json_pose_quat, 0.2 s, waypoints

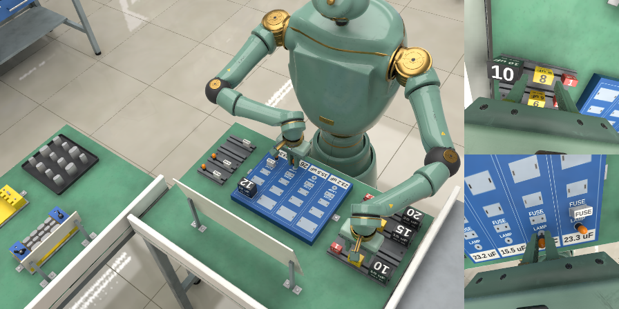R 369 -13 63, 0 0 -100, -6 -100 0, 13. L 578 323 77, -1 -1 -100, -5 -100 1, 53. Base. Camera 1229 506 1333, -47 -44 -76, -57 81 -12
{"right": {"position": [0.369, -0.013, 0.063], "rotation": [0.001, -1.000, 0.028, 0.002], "gripper": 0.013}, "left": {"position": [0.578, 0.323, 0.077], "rotation": [0.004, 1.000, -0.024, -0.004], "gripper": 0.053}, "base": [0.000, 0.000, 0.000]}

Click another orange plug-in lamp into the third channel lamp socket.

{"right": {"position": [0.368, -0.013, 0.058], "rotation": [0.002, -1.000, 0.029, 0.002], "gripper": 0.000}, "left": {"position": [0.578, 0.321, 0.072]}}
